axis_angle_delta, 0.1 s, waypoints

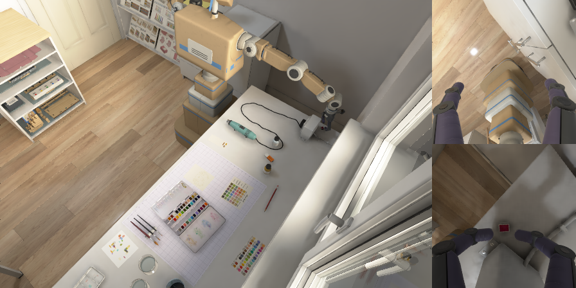R 63 -841 30, 6 -6 -100, -76 -65 0, 30, tips 0 -23 130, 0 23 131. L 264 343 176, 0 0 -100, 77 -64 0, 126, tips 0 75 146, 0 -74 147. Base. Camera -1196 -919 1406, 45 32 -84, 61 -79 2

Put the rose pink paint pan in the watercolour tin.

right position: 0.0 0.0 -0.6; rotation: -0.75 0.10 0.65 0.6; gripper: 2.9; thumb: 0.0 0.0 0.0; index: 0.0 -0.1 0.0
left position: -0.1 0.0 0.0
base: 0.0 0.0 0.0
